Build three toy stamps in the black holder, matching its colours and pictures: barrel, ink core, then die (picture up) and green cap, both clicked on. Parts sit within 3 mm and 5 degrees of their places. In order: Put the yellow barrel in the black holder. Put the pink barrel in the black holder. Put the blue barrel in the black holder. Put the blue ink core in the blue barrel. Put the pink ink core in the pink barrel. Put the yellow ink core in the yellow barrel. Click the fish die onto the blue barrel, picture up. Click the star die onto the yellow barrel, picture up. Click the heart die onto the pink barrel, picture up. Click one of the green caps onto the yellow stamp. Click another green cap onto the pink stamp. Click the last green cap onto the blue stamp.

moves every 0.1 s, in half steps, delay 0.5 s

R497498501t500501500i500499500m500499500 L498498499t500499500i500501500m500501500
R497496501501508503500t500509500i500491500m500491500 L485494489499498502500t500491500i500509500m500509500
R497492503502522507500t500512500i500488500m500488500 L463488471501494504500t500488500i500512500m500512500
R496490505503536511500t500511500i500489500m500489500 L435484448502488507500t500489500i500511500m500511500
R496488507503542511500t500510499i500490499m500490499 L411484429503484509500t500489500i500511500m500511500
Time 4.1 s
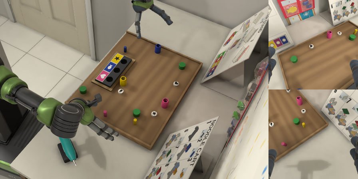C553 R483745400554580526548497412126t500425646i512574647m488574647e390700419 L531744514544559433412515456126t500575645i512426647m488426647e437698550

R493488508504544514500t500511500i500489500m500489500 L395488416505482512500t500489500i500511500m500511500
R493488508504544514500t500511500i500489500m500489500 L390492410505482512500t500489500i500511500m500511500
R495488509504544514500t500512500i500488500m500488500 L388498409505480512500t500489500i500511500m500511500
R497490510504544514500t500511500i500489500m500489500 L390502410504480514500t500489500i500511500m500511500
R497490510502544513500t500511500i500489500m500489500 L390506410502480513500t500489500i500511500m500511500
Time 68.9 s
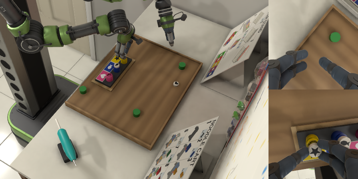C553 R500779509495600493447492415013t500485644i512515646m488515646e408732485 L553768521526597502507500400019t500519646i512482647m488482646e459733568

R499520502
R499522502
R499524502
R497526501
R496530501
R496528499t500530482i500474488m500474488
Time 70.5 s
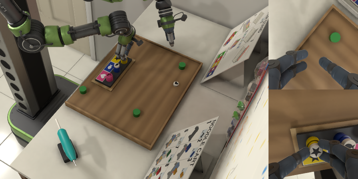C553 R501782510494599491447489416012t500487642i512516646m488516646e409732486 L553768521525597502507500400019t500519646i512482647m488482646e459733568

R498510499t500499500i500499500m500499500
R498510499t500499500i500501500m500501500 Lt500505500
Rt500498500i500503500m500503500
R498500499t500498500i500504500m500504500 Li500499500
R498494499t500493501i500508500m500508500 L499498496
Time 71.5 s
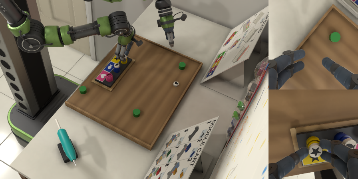C553 R500782510494599491447490416022t500482643i512521646m488521646e409732486 L553768521526597502507500400030t500524646i512477647m488477646e459733568

R390458431496506486500 L516534379503510518500
R383468427496506486500 L514546385500510519500
R381476426496506486500 L513556393501510517500
R381482426496506486500 L512562411501508517500
R381488426494506486500 L511564428500508515500
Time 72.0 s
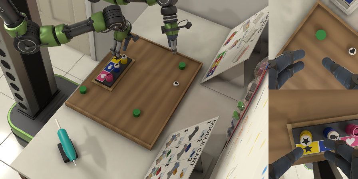C553 R495772506497600491446491416035t500474645i512526646m488526646e405733485 L555769507518598503504502400030t500524646i512477647m488477646e466730563

R379492425494506486500 L507558452501506511500
R380496428494506486500 L504550468499504508500
R389500433496506486500 L499532483
R403504442495506488500
R422508454497504491500
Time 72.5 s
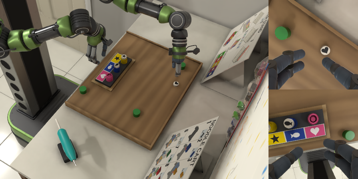C553 R471766491508599489442496419036t500473646i512526646m488526646e377736481 L558780484505600504497504400030t500524646i512477647m488477646e482719548

R441512466496504492500
R464510480
hold
L499498502
R498500499500500500500
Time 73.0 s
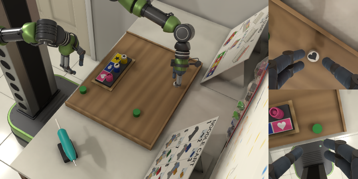C553 R449766476518597486438500421036t500473646i512526646m488526646e347729488 L559788479500600504494504400030t500524646i512477647m488477646e490711541

hold
hold
hold
L497510501500502500500
L496522499
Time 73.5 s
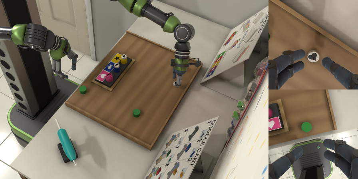C553 R443768472520597484437500422036t500473646i512526646m488526646e340725496 L559788479500600504494503400030t500524646i512477647m488477646e490711541

L496528499
L496524499
hold
L497506501
hold
hold
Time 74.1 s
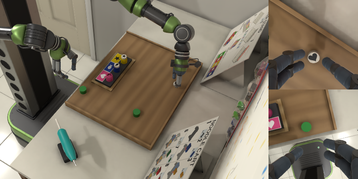C553 R443768472520597484437500422036t500473646i512526646m488526646e340725496 L559789479500600504493504400030t500524646i512477647m488477646e491710541

hold
Lt500495500i500505500m500504500
hold
Lt500495500i500505500m500504500
Lt500495500i500505500m500504500
Lt500495500i500505500m500504500
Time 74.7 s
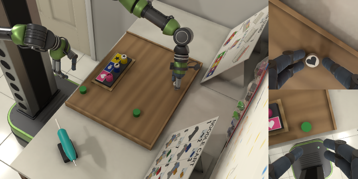C553 R443768472520597484437500422036t500473646i512526646m488526646e340725496 L559793478500600503493503400030t500524646i512477647m488477646e492709540

Lt500495500i500505500m500504500
Lt500500499i500500499m500504501
Lt500493497i500505498m500504499
Lt500481492i500514494m500512495
Lt500471485i500523490m500520490
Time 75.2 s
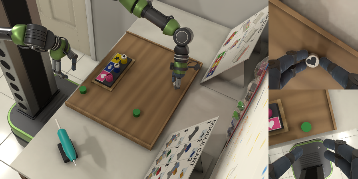C553 R443768472520597484437500422036t500473646i512526646m488526646e340725496 L559793478500600503493503400019t500519646i512483647m488482646e492709540

L499488502t500470484i500525489m500523489
L499472502t500472484i500525488
L481454500500502500500t500473485m500523489
L449446502500506500500
L415446504502508501500
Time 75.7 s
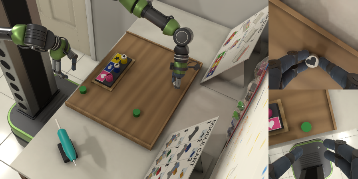C553 R443768472520597484437500422036t500473646i512526646m488526646e340725496 L559793479500600504493504400013t500515645i512484646m488484646e492709540

L391452507503510499500
L377460504504512499500
L370468506504514499500
L368474506504514501500
L368480506502512501500
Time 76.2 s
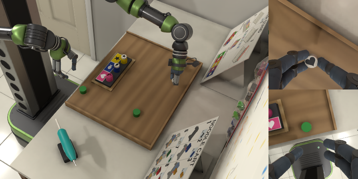C553 R443768472520597484437500422036t500473646i512526646m488526646e340725496 L555786478500600503491503400012t500514644i512485646m488484646e488713542

L368484506502512501500
L368486506502512501500
L368490506504512501500
L368494506504512501500
L376498506504512501500
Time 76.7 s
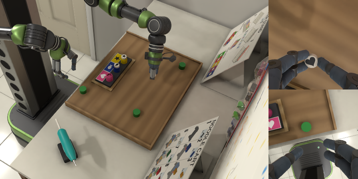C553 R443768472520597484437500422036t500473646i512526646m488526646e340725496 L526778480502600506482506402012t500514644i512485646m488484646e465728551

L389502506502512501500
L408506506502510501500
L425510505
L448508504502504501500
L470506503t500474486m500524488
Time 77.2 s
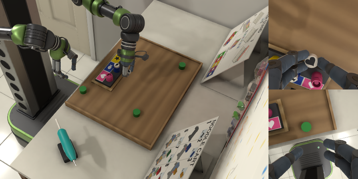C553 R443768472520597484437500422036t500473646i512526646m488526646e340725496 L499776481502600508473508404012t500514644i512485646m488484646e450734560

hold
hold
hold
L499510502497500501500t500472485i500527487m500525487
L499518502t500470483i500528486m500527486
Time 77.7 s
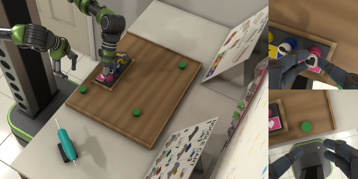C553 R443768472520597484437500422036t500473646i512526646m488526646e340725496 L485778481503600509469509405012t500514644i512485646m488484646e444735565

L499524502i500529486
L498522499498500499500
L498524499
L498526499
L497526501
L497530501
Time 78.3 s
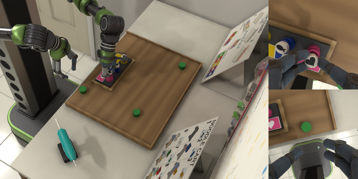C553 R443768472520597484437500422036t500473646i512526646m488526646e340725496 L484779481502600508469509405012t500514644i512485646m488485646e443735566

R500500500 Lt500469481i500528486m500526487
L499524502
L499506502
L499488504
L499484504
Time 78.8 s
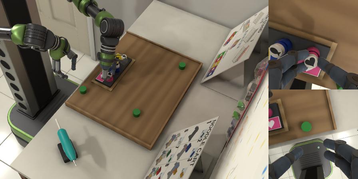C553 R443768472520597484437500422036t500473646i512526646m488526646e340725496 L484783481503600507469508405012t500514644i512485646m488485646e443735566

hold
hold
hold
hold
hold
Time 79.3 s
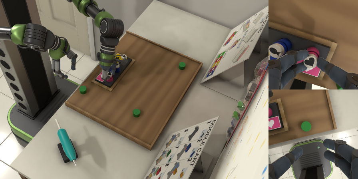C553 R443768472520597484437500422036t500473646i512526646m488526646e340725496 L484782481503600508469509405012t500513643i512484646m488484646e443735566

L500504500t500484493i500515495m500514495
L500510500t500501500i500501500m500501500
L500510500t500501500i500499500m500499500
Lt500502500i500498500m500498500
L499500502t500502500i500496500m500496500
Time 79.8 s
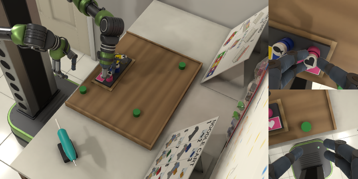C553 R443768472520597484437500422036t500473646i512526646m488526646e340725496 L484781481503600508469508405012t500513643i512484646m488483646e443735566

L499494502t500508501i500491500m500492500
L499472502t500512501i500490499m500490500
L505450504t500510501i500493499m500494500
L534448511498498499500t500506501i500497500
L570462523498494499500
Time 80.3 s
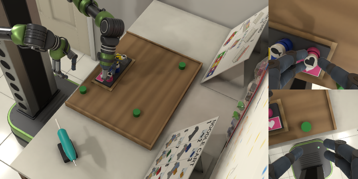C553 R443768472520597484437500422036t500473646i512526646m488526646e340725496 L484782481503600508469508405018t500516644i512481647m488481646e443735566

L603478531498492499500
L621488537497490501500i500501500
L627496537497488501500
L629502537496488501500
L626504539496488499500
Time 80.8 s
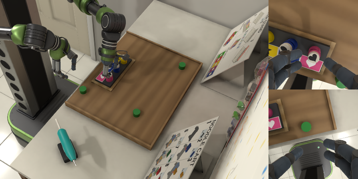C553 R443768472520597484437500422036t500473646i512526646m488526646e340725496 L487776482503600507469508405038t500527645i512472646m488473646e444735566

L626506539496490499500
L626508539498490499500
L626510539498490499500
L626514539498488499500
L626516539496488499500
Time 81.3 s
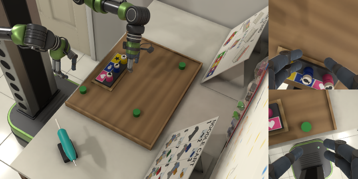C553 R443768472520597484437500422036t500473646i512526646m488526646e340725496 L512774489501600505476505403038t500528645i512473647m488473646e452733562

L624520538496488499500
L622524537496488499500
L609528533496490499500
L594528528498492499500
L572528523498494499500
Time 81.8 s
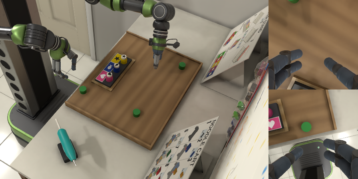C553 R443768472520597484437500422036t500473646i512526646m488526646e340725496 L539777496500600503484503401038t500528645i512473647m488473646e467729558

L553526517498494499500
L530518510
L513508504
hold
hold
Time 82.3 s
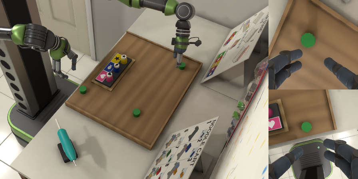C553 R443768472520597484437500422036t500473646i512526646m488526646e340725496 L563782503500600501492501400038t500528645i512473647m488473646e484721555

hold
L497516503
L497530503501500498500
L496538505
L497530503
L497518501
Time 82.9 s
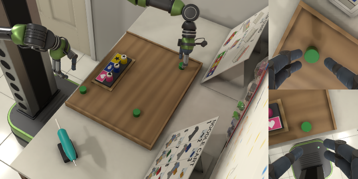C553 R443768472520597484437500422036t500473646i512526646m488526646e340725496 L568785505500600500494500400038t500528645i512473647m488473646e490716555

hold
hold
hold
Lt500496500i500504500m500503500
Li500505500m500504500
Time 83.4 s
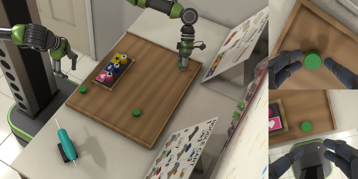C553 R443768472520597484437500422036t500473646i512526646m488526646e340725496 L568791505500600500494500400038t500528645i512473647m488473646e491716555

Lt500495500i500505500
Lt500495500i500505500m500504500
Lt500496500i500505500m500504500
Lt500496500i500505500m500504500
Lt500501500i500500499m500504500
Lt500499500i500501500m500499500
Lt500486495i500511496m500509497
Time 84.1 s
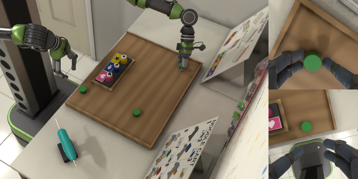C553 R443768472520597484437500422036t500473646i512526646m488526646e340725496 L568792505500600500494500400031t500524645i512477647m488476646e491716555

Lt500473487i500521492m500518493
L497496501t500465480i500529487m500527488
L497482501t500468482
L494464500m500527488
L466446502t500471484i500530486
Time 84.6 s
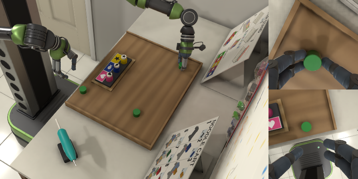C553 R443768472520597484437500422036t500473646i512526646m488526646e340725496 L568792505501600500494500400026t500522646i512479647m488479646e491716555

L432438503502498501500
L396440504
L377446504504498501500
L365458507504498501500
L362466506504498501500
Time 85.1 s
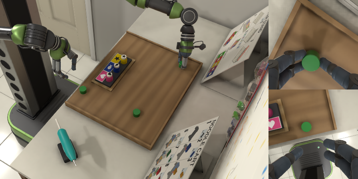C553 R443768472520597484437500422036t500473646i512526646m488526646e340725496 L568789505501600500494500400020t500517643i512480646m488480646e489718555

L359474507504498501500
L359480507
L357484507504498501500
L359490507
L370494506504498501500
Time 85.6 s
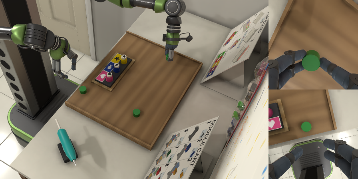C553 R443768472520597484437500422036t500473646i512526646m488526646e340725496 L546778506501600502495502400020t500517643i512480646m488480646e467730562

L385502505
L408506504
L429510505502500501500
L457508503
hold
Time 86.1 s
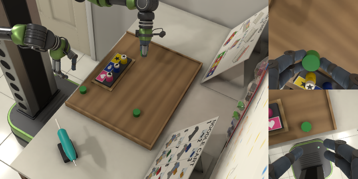C553 R443768472520597484437500422036t500473646i512526646m488526646e340725496 L519774507501600504496504400020t500517643i512480646m488480646e449735569

hold
hold
L497508497501500498500
L497516495503500497500
L495522496
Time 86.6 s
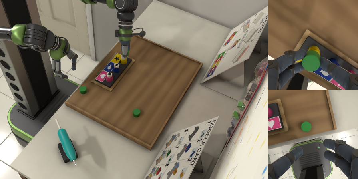C553 R443768472520597484437500422036t500473646i512526646m488526646e340725496 L500775508501600506497506400020t500517643i512480646m488480646e436736577

L498524499
L497526501
L499528502t500471485m500527487
L500532500
L499534502
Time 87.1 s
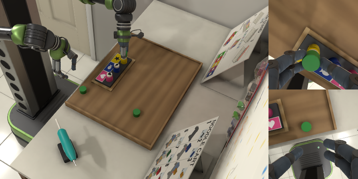C553 R443768472520597484437500422036t500473646i512526646m488526646e340725496 L500777508501600507497507400020t500517643i512480646m488480646e436736578

L497532501
L497534501
L497534501t500470483i500528488m500526490
L499528502
L499508504
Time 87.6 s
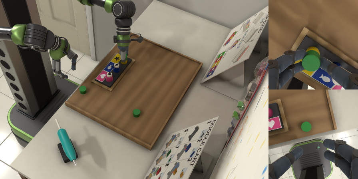C553 R443768472520597484437500422036t500473646i512526646m488526646e340725496 L500783507502600507497507400020t500517643i512480646m488480645e435736578

L499486504
L499484504
hold
hold
L497494501
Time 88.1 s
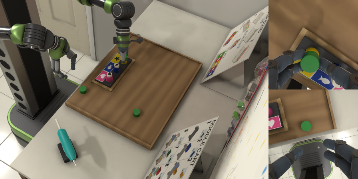C553 R442768473520597484437500422036t500473646i512526646m488526646e340725496 L500783507503600507497507400020t500516642i512478646m488479645e436736578

L497496501
hold
hold
hold
R518506495504500506500t500499500i500501500m500501500 L499506502t500485494i500516495m500515495
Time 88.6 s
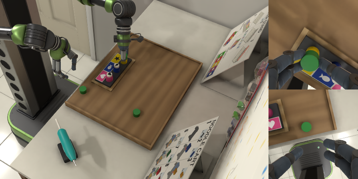C553 R443768472520597484437500422036t500473646i512526646m488526646e340725496 L500781507502600507497507400020t500515642i512478647m488479646e436736578

R537514489509502511500 L497512501t500499500i500501500m500501500
R556536482513502517500 Lt500501500i500499500m500499500
R561558482517502520500 L500506500t500502500i500497500m500497500
R554570484519502521500 Lt500503500i500497500m500497500
R540570488517502520500 L500494500t500507501i500495500m500495500
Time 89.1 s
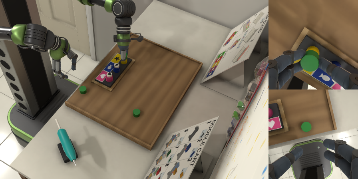C553 R443768472519597485437500422036t500473646i512526646m488526646e341725496 L500781507502600507497507400020t500516642i512478647m488478646e436736578

R523562493513502517500 L499472502t500510502i500495500m500494500
R512550495511502512500 L497450501499500497500i500497500m500496500
R504532499506502506500 L491442508495508490500t500506502
R502516501 L485448514492518480500
L478458522488526473500
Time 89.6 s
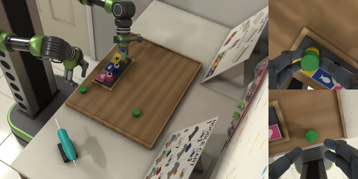C553 R453778469507600495436501423038t500472646i512527646m488527646e356732491 L500783507502600507497508400027t500519643i512474647m488475647e435736578

L477464526486528470500
L474470529485528468500
L473474533485528468500
L470478534487528469500
L467482538487528469500
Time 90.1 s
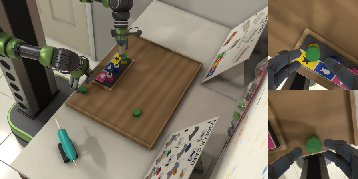C553 R456786468500600501435501424038t500472646i512527646m488527646e365734488 L498773509511599503490504401042t500530645i512471647m488471647e431736582

L467486538487528469500
L466490540486528470500
L466494540486528470500
L466500540485528470500
L469508538485528468500
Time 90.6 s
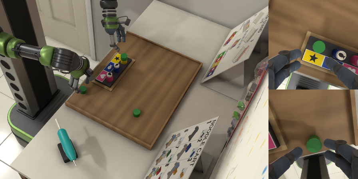C553 R456786469500600501435501424038t500472646i512527646m488527646e365734488 L494768515530595490472499404042t500530646i512471647m488471647e420733592

L473514533486526470500
L480512523490518478500
L490508511495510488500
hold
hold
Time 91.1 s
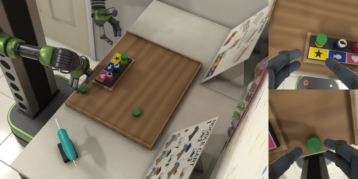C553 R456786469500600501435501424038t500472646i512527646m488527646e365734488 L487766522547584473452498412042t500530646i512471647m488471647e402725603

hold
hold
hold
R500514500
R501528498499498502500
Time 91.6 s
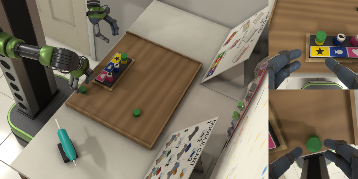C553 R456786469500600501435501424038t500472646i512527646m488527646e365734488 L484768526553577463443500418042t500530646i512471647m488471647e390719603

R501534498
R501530498
R500518500
hold
hold
hold
